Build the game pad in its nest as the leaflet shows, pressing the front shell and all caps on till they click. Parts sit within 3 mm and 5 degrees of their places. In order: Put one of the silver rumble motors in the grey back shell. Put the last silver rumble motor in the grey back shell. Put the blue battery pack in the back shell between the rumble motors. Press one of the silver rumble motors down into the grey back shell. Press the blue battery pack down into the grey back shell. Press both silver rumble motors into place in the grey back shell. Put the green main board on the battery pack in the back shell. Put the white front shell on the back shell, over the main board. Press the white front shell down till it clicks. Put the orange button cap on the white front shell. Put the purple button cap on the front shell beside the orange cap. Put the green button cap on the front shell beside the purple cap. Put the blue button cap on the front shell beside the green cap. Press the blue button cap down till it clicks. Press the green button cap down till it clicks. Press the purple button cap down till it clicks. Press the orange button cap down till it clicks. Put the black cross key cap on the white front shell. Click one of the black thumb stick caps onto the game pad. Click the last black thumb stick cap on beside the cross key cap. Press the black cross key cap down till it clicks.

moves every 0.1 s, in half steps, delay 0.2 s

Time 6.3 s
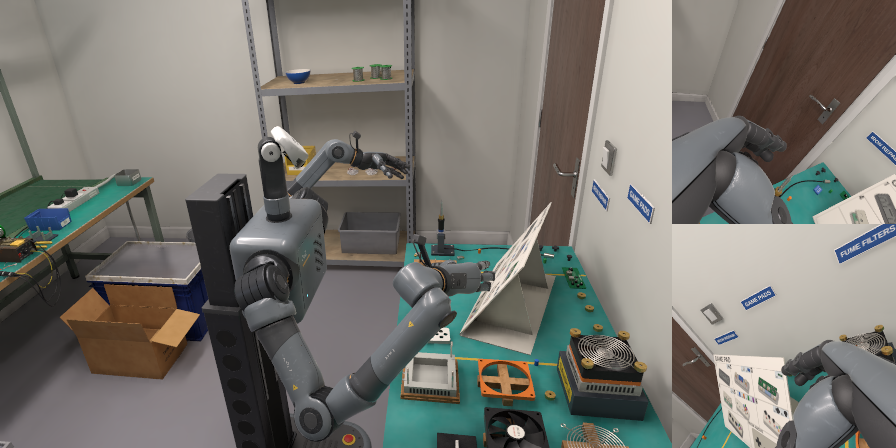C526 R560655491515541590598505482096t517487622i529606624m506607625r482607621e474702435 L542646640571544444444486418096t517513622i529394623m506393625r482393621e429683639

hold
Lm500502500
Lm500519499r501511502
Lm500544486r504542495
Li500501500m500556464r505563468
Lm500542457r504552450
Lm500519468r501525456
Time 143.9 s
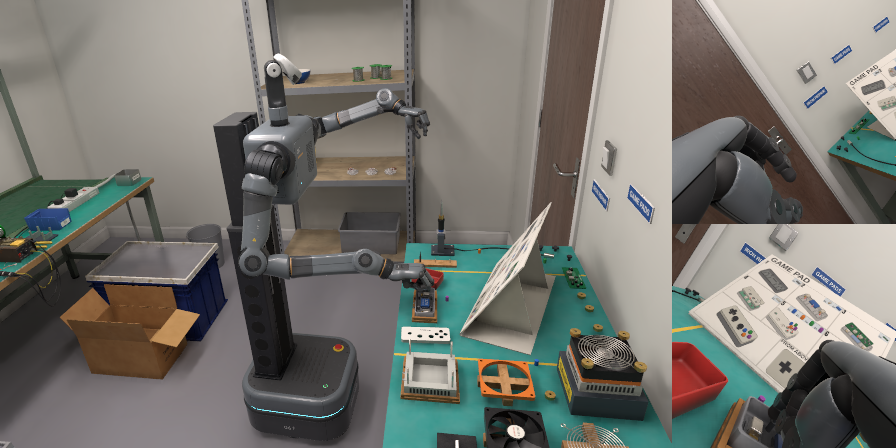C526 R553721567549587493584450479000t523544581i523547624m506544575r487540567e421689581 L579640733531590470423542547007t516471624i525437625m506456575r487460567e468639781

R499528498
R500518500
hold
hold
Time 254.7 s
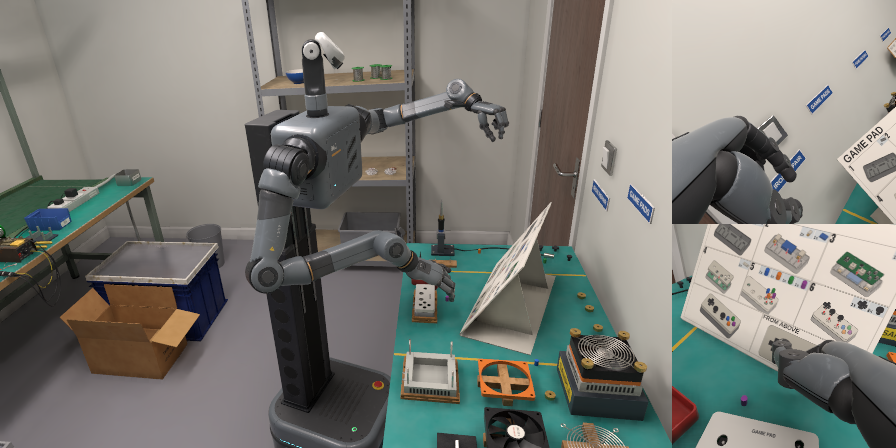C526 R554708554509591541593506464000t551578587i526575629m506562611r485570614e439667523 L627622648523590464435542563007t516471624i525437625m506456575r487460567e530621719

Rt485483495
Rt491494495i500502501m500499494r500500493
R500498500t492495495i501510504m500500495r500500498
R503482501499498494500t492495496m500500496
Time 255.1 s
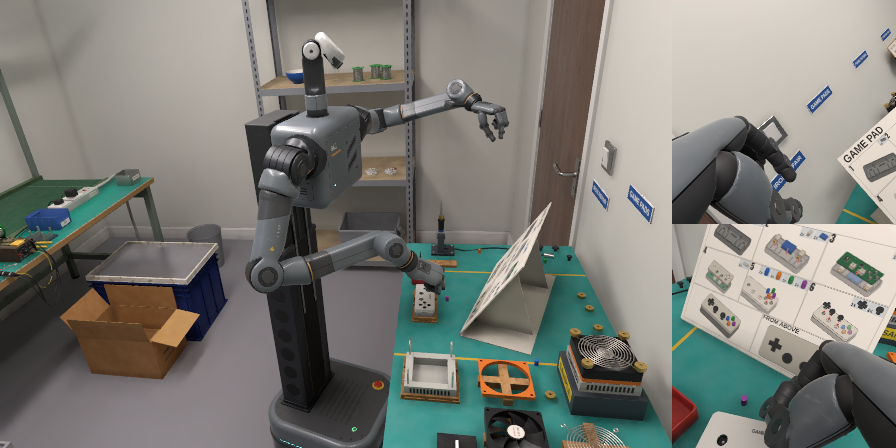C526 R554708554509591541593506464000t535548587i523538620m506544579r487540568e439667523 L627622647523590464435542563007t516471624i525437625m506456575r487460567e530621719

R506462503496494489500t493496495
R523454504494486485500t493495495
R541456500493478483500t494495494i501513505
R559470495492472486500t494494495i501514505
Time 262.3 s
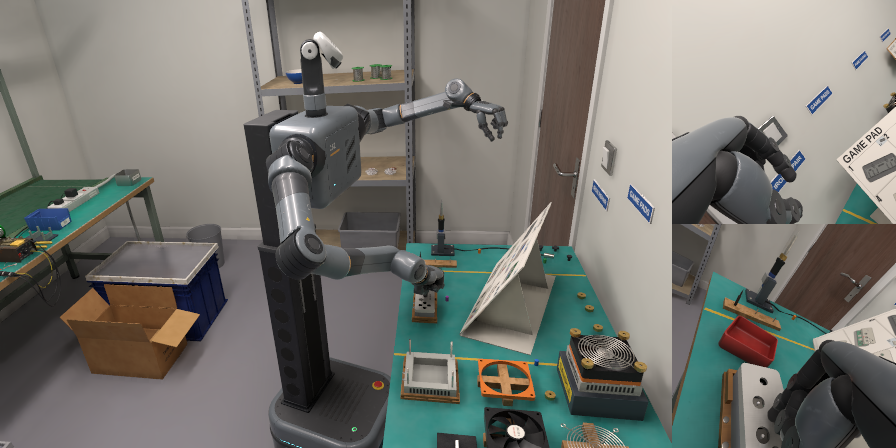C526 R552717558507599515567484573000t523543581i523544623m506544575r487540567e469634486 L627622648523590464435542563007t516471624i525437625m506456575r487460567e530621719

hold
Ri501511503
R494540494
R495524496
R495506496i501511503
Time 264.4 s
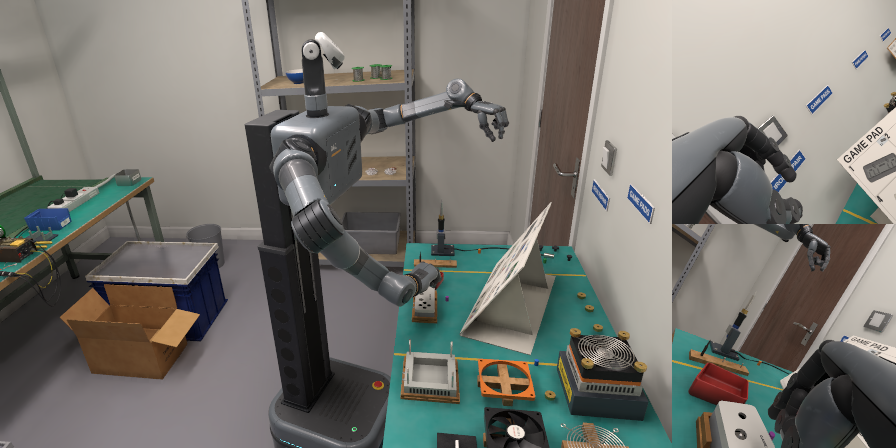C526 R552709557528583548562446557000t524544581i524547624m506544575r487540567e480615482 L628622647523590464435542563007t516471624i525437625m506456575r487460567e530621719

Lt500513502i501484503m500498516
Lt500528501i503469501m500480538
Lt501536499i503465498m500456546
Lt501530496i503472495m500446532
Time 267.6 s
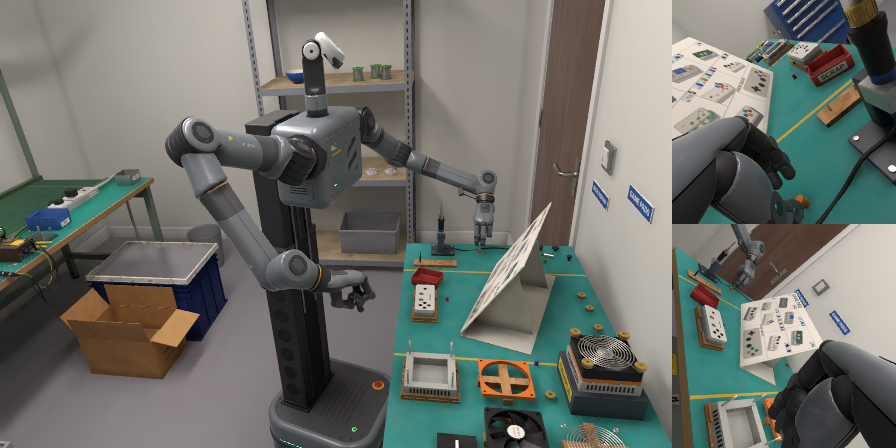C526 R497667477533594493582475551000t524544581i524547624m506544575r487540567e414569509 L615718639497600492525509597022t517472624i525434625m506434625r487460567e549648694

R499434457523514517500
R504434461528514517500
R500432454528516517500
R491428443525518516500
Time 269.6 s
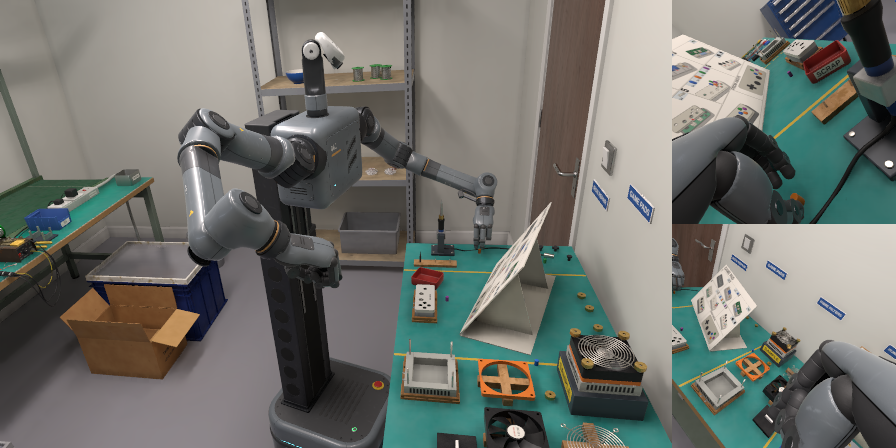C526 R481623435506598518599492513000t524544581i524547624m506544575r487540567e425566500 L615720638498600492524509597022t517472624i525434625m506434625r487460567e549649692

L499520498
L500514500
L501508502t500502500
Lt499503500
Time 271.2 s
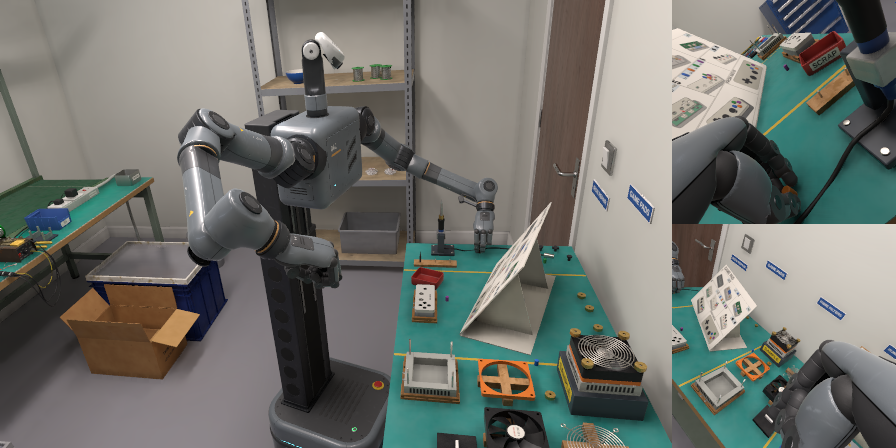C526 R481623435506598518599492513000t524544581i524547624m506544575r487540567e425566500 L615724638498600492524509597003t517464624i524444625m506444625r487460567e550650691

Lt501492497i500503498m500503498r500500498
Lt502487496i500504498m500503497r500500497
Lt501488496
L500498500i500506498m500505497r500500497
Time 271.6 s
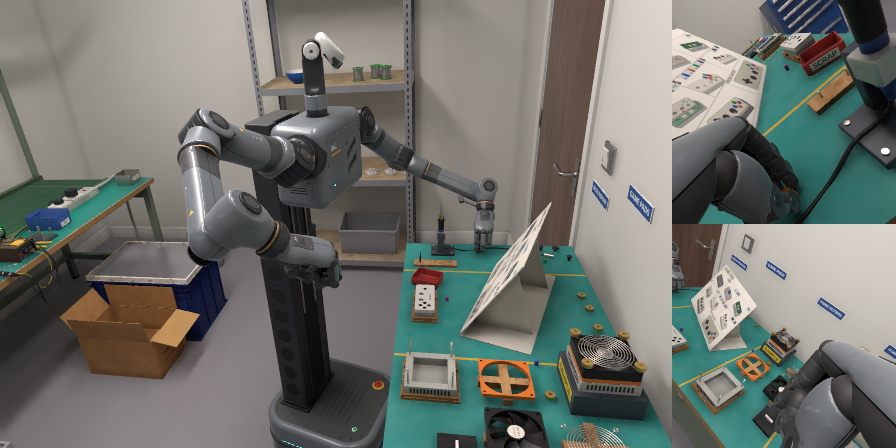C526 R481623435506598518599492513000t524544581i523547624m506544575r487540567e425566500 L615724638498600492524509597002t517463624i524445625m506446625r487460566e550650691

L500480500r500500497
L500462500e493492513
L500458500m500505498r500500497
L500466500
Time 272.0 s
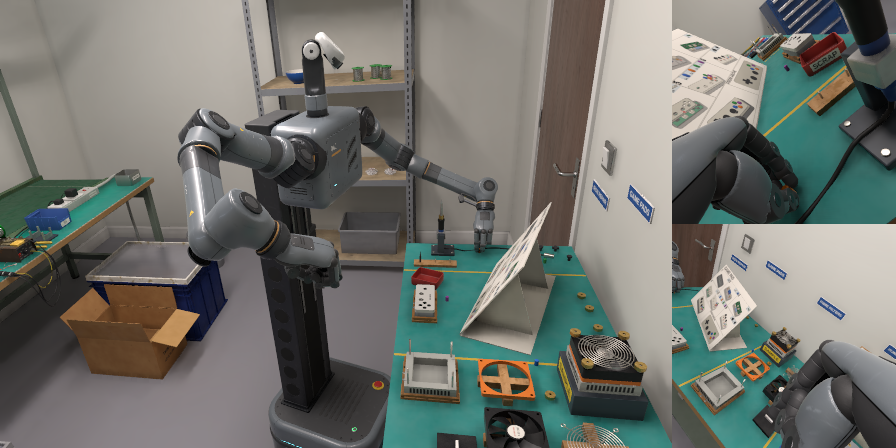C526 R481623435506598518599492513000t524544581i524547624m506544575r487540567e425566500 L615720638498600492524508597000t517462623i524445625m506445624r487460562e549649692

L500480500
Lr500499498
hold
hold
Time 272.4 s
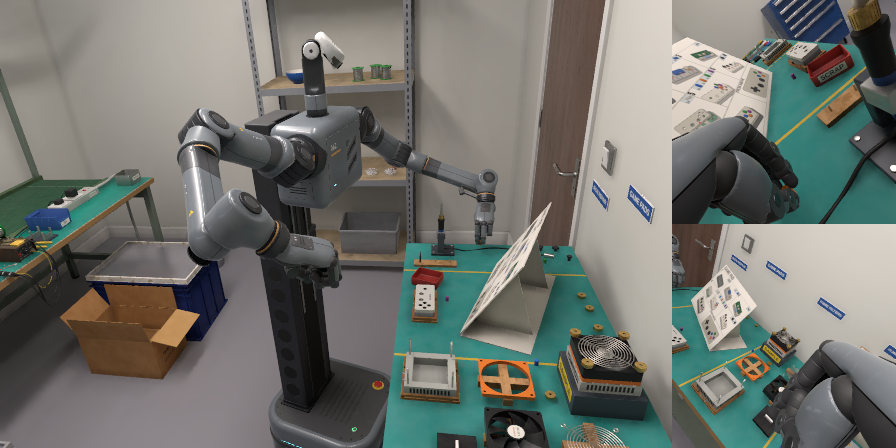C526 R481623435506598518599492513000t524544581i523547624m506544575r487540567e425566500 L615715638498600492524508597000t517462623i524445625m506445624r487460559e549647694

L491486489500504500500r500499498
L479470475500506500500
L467458461500510500500
L459450447500514500500
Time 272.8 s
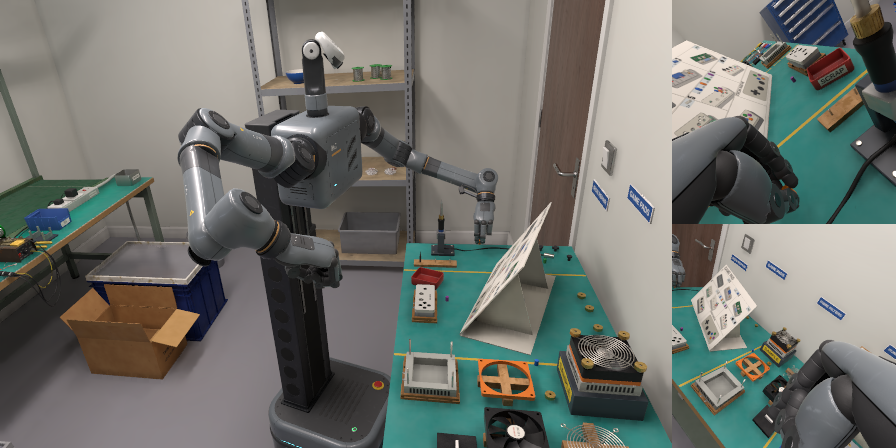C526 R482623435506598518599492513000t524544581i524547624m506544575r487540567e425566500 L613712636497600492526508596000t517462623i524445625m506445624r487458557e548647695

L451444436498518501500
L446444431498520501500
L444448428500522500500
L443452426500524500500
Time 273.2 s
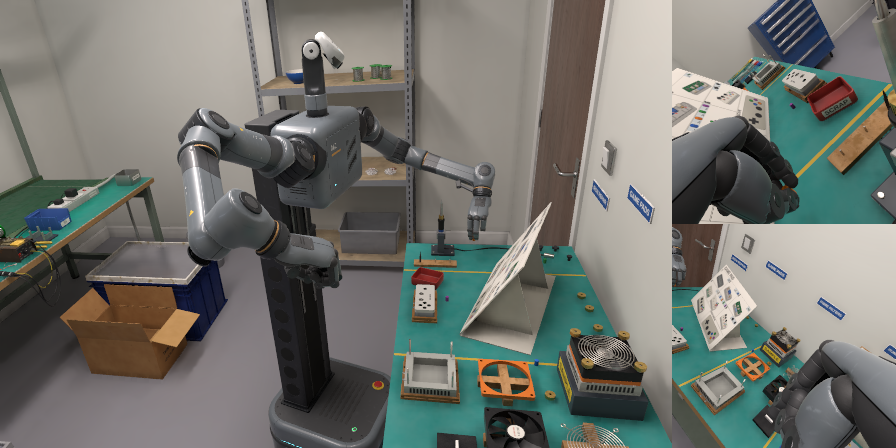C526 R481623435506598518599492513000t524544581i524547624m506544575r487540567e425566500 L603701623497600492538509592000t517462623i524445625m506445624r487458556e549644697

L440456424498526501500e519508476
L440460421498526501500e523512467
L439464422498528501500e526512460
L439466422498528501500e530510456
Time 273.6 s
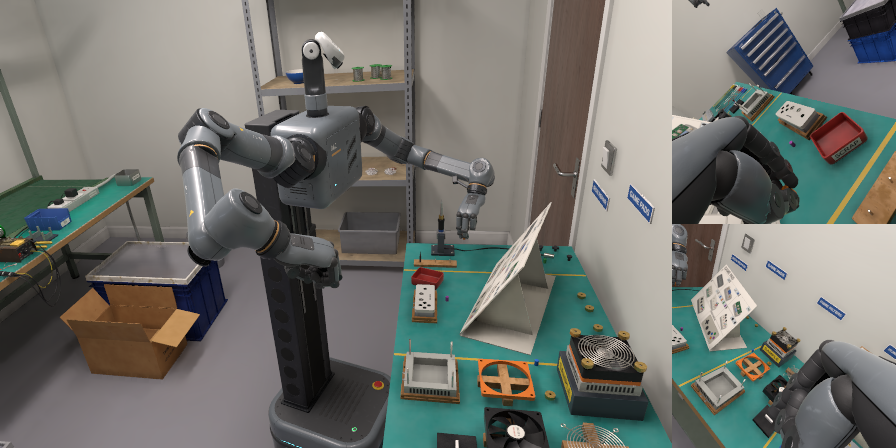C526 R481623435506598518599492513000t524544581i524547624m506544575r487540567e425566500 L590692607496600493555508583000t517462623i524445625m506446624r487458556e553645693

L438470420500528500500e531512449
L437472418500526500500
L437474418500526500500
L437476418499526503500
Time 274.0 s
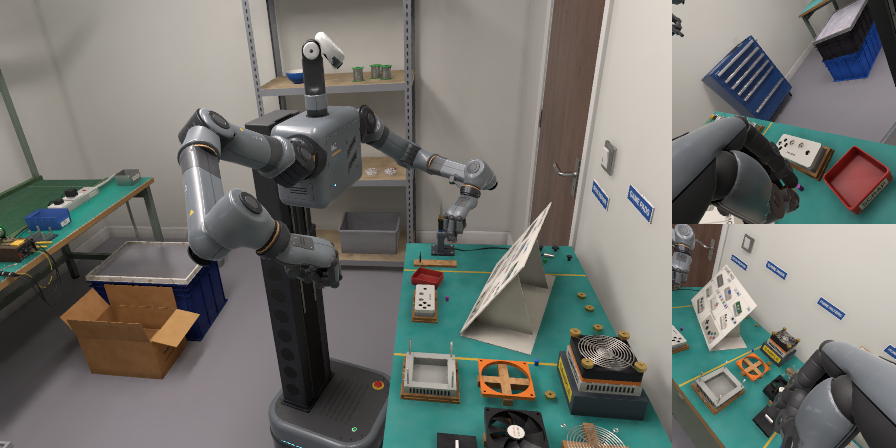C526 R481623435506598518599492513000t524544581i524547624m506544575r487540567e425566500 L577685590494600494571508570000t517462623i524445625m506446624r487458556e559647682

L437480418498526501500
L435484419500526500500
L435494419500526500500
L435506419498526501500e505514410
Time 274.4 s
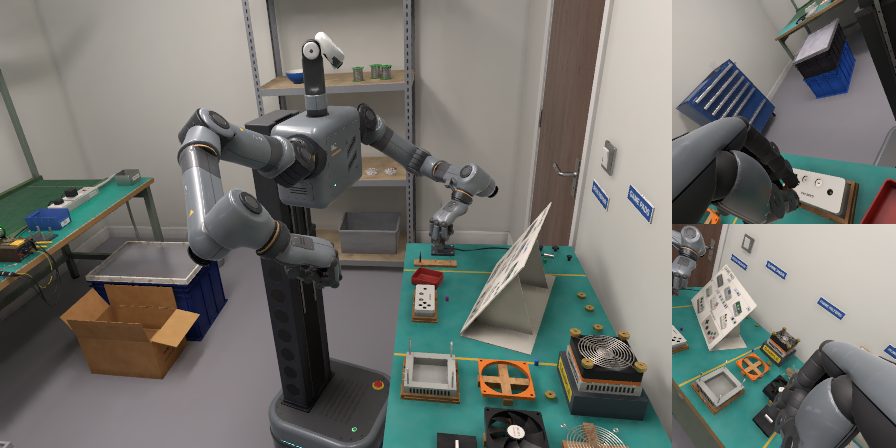C526 R481623435506598518599492513000t524544581i524547624m506544575r487540567e425566500 L563681572493600496583508555000t517462623i524445625m506446624r487458556e565649665

L440528424498524501500e494516414
L446550431500522500500e487516423
L457572446499518498500
L469584460497514499500
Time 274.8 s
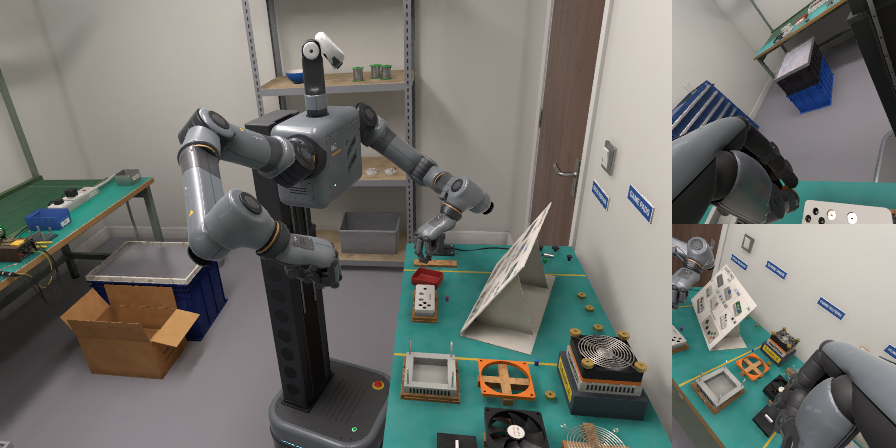C526 R481623435506598518599492513000t524544581i524547624m506544575r487540567e425566500 L549689554492600498592509538000t517462623i524445625m506446624r487458556e565652647

L479584475497508499500
L487574484500504500500
L493556492500502500500
L498536496
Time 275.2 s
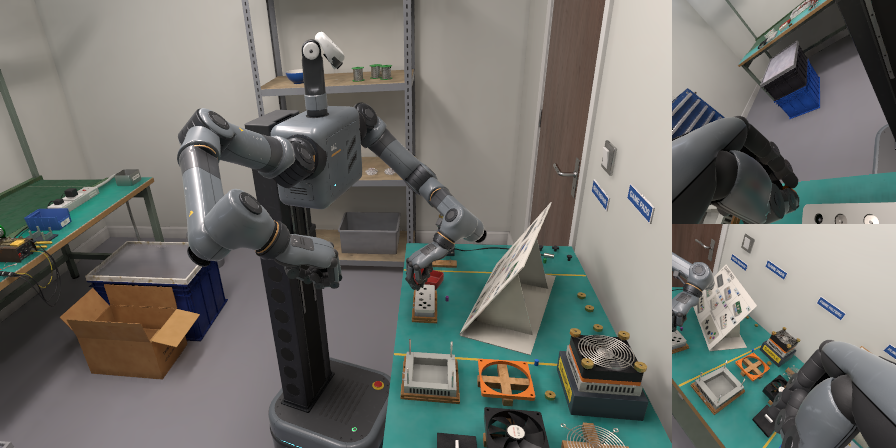C526 R481623435506598518599492513000t524544581i524547624m506544575r487540567e425566500 L545704549491600498594509532000t517462623i524445625m506446624r487458556e561655639

L499518498497502499500
hold
L499500503500500500500
L501498502
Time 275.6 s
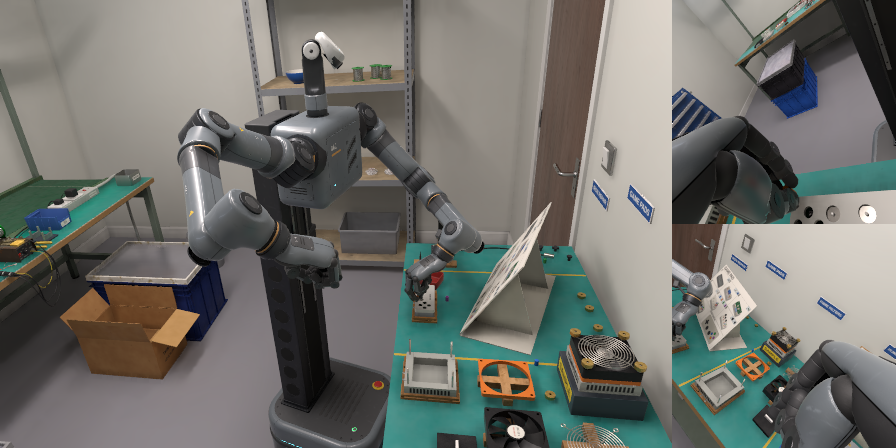C526 R481623435506598518599492513000t524544581i524547624m506544575r487540567e425566500 L545709549492600497595509531000t517462623i524445625m506446624r487458556e559656638

hold
L503500501501500493500
L504500503504500486500
L506500503506500483500
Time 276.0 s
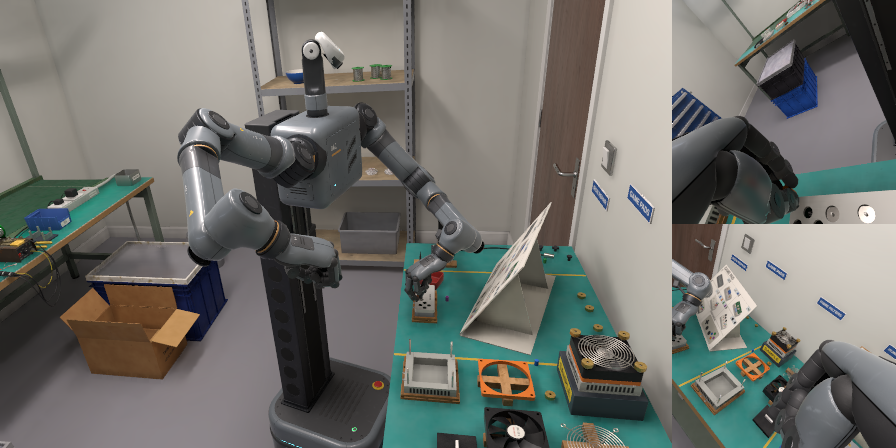C526 R481623435506598518599492513000t524544581i523547624m506544575r487540567e425566500 L545709549495600498595505531000t517462623i524445625m506446624r487458556e560656638

L507502505507500480500
L507502505507500480500
L505504504506500481500
L504508503505500484500
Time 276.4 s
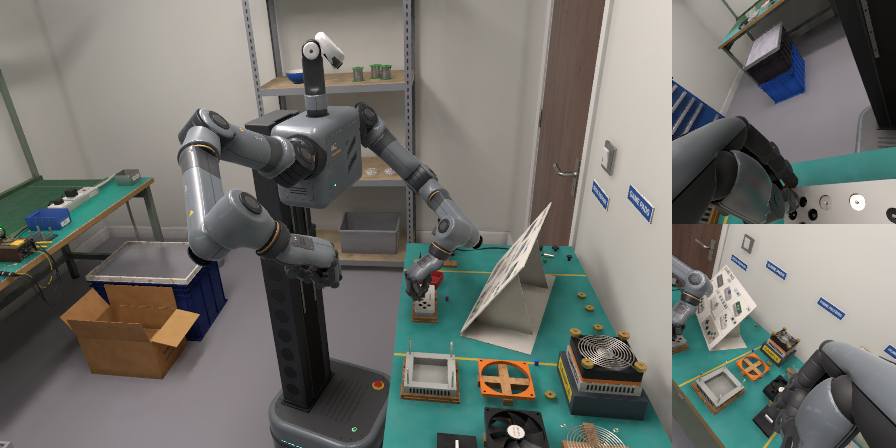C526 R481623435506598518599492513000t524544581i524547624m506544575r487540567e425566500 L547710550507600503595492531000t517462623i524445625m506446624r487458556e562653637

L501510502504500486500
L498512501503500489500
L497512499502500492500t500491497i499507497r500499500
hold
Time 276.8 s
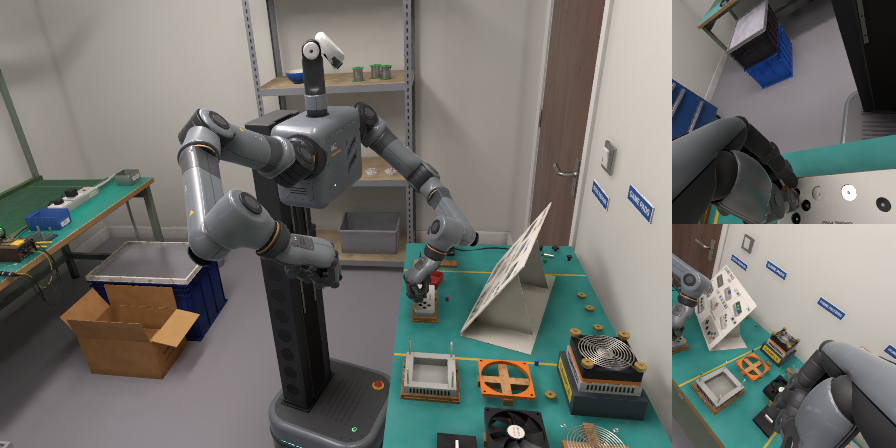C526 R481623435506598518599492513000t524544581i524547624m506544575r487540567e425566500 L547712550519598506593480531000t517462623i524445625m506446624r487458556e563652636

L500502500
hold
hold
L500504500
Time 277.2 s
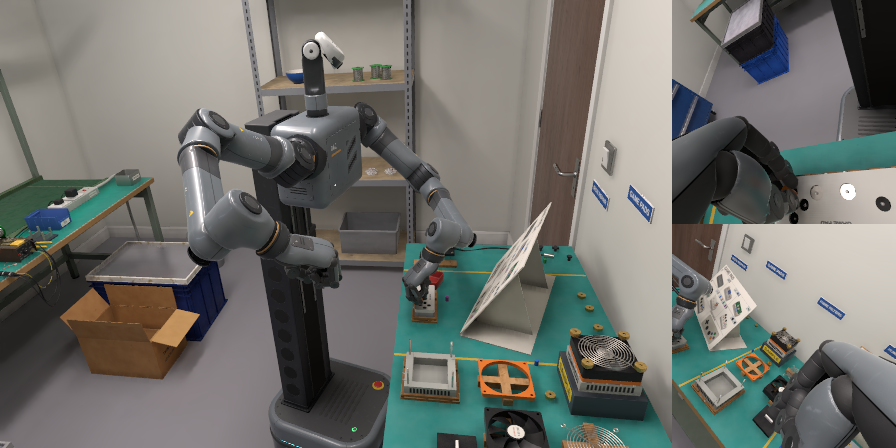C526 R481623435506598518599492513000t524544581i524547624m506544575r487540567e425566500 L547713550520598506593479531000t516462623i524446624m506446624r486457556e563652636

L500508500
L500510500
L500508500
hold
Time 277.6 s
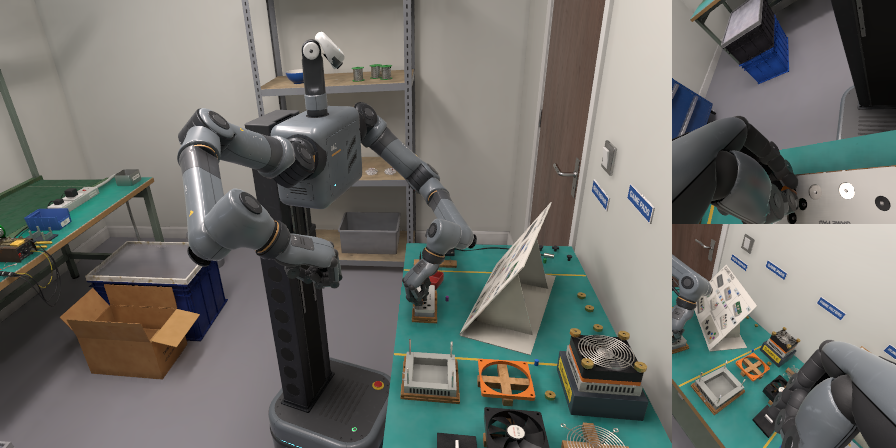C526 R481623435506598518599492513000t524544581i524547624m506544575r487540567e425566500 L547714550520598507593479531000t516462623i524446624m506446624r486457556e563652636

L500502500
Lt502489497i500505499
hold
hold
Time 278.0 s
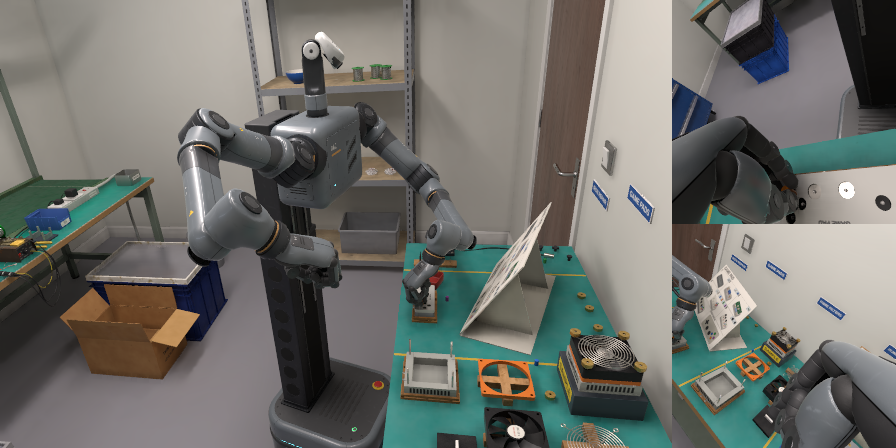C526 R481623435506598518599492513000t524544581i524547624m506544575r487540567e425566500 L547715550520598506593479531000t516463623i524446624m506446624r486457556e563653636

L498502501
L497504499
L496504500
L496504500
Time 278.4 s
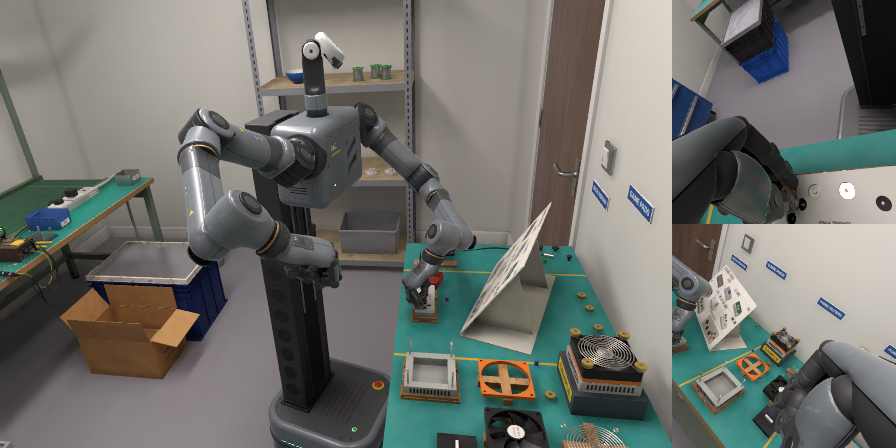C526 R481623435506598518599492513000t524544581i523547624m506544575r487540567e425566500 L547715550520598506593479531000t516463624i524446625m506446624r486457556e563653636

hold
hold
hold
L498504501499500503500
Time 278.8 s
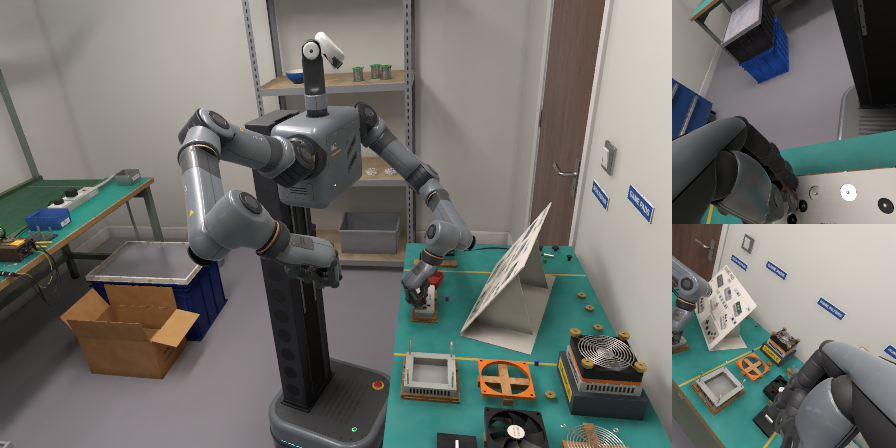C526 R481623435506598518599492513000t524544581i524547624m506544575r487540567e425566500 L547715550520598506593479531000t516463624i524446625m506446624r486457556e563653636

L501504502496500514500
L506504503492500527500
L512504505489500534500
L512504505490500531500
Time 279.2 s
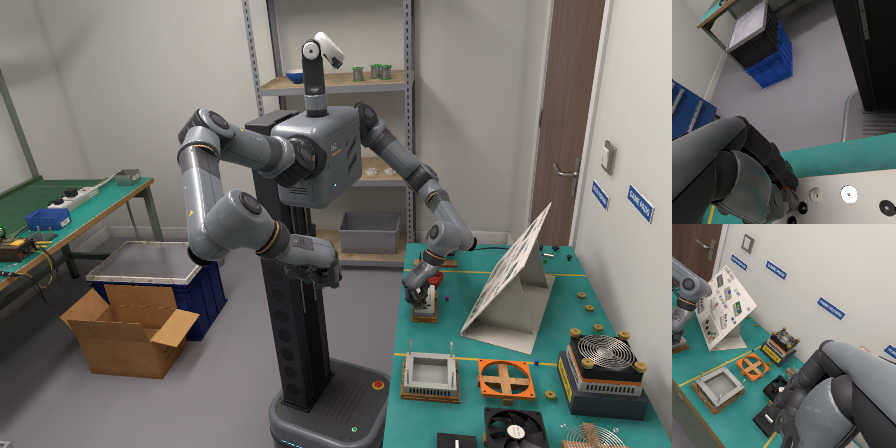C526 R481623435506598518599492513000t524544581i524547624m506544575r487540567e425566500 L547715550510599503594489531000t516462624i524445625m506446624r486457556e561654637

L509506504492500523500
L505508502496500514500
Lt503490496i499507497
L504506503501500502500
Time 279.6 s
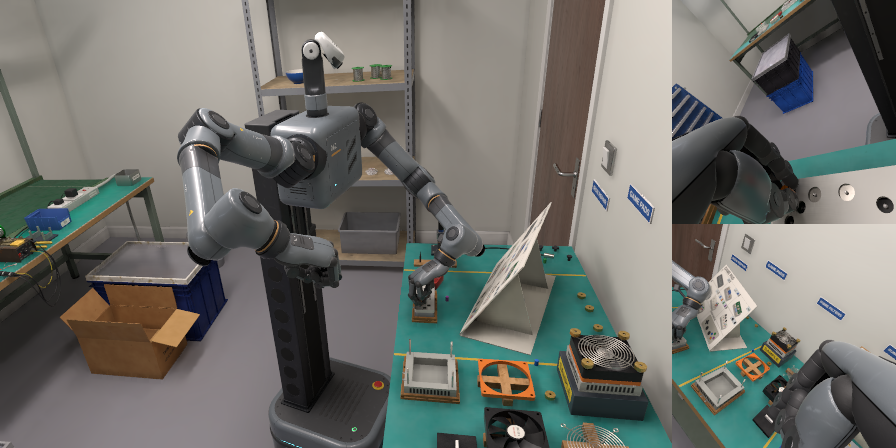C526 R481623435506598518599492513000t524544581i524547624m506544575r487540567e425566500 L547715550493600497595508531000t516462624i524445625m506445624r486457556e559656638

Lt501490497i500506498
hold
hold
L501500502
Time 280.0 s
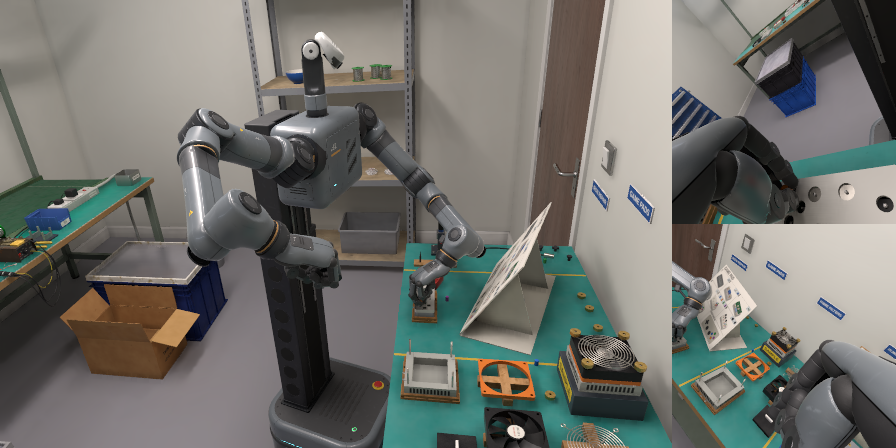C526 R481623435506598518599492513000t524544581i524547624m506544575r487540567e425566500 L548715550492600497595509531000t517461623i524445625m506445624r486457556e559656638

L503496501501500497500
L502496499506500485500
L498496496510500469500
L494496497512500464500e512486489
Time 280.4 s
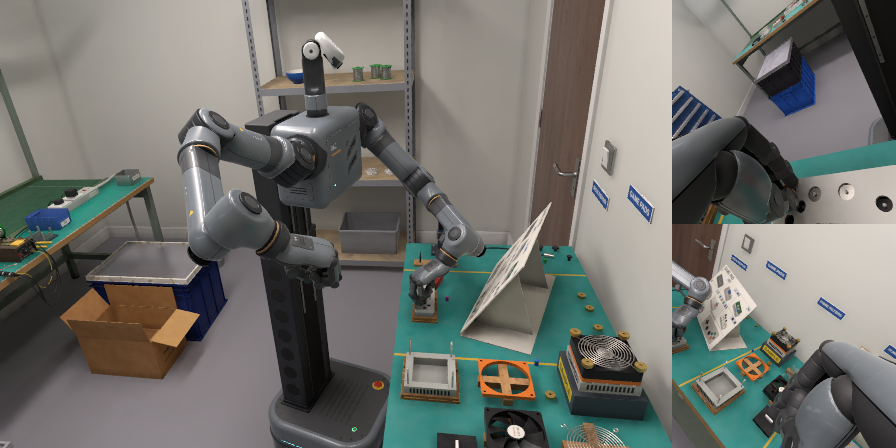C526 R482623435506598518599492513000t524544581i523547624m506544575r487540567e425566500 L548715550499600500595501531000t516462624i524445625m506445624r486457556e560655638

L491498496510500465500
L492504498508500477500
L497506499
hold
